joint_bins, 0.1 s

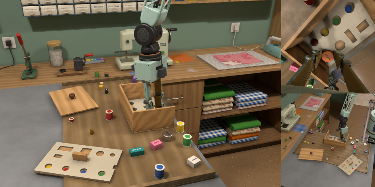R joints 41 46 117 2 23 8, 516 -423 54, -7 8 -99, -78 -63 0, 49. Torso joints 238. Camera 826 510 622, -23 -87 -44, -97 26 0

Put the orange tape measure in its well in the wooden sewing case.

128 128 128 128 128 128 93 128
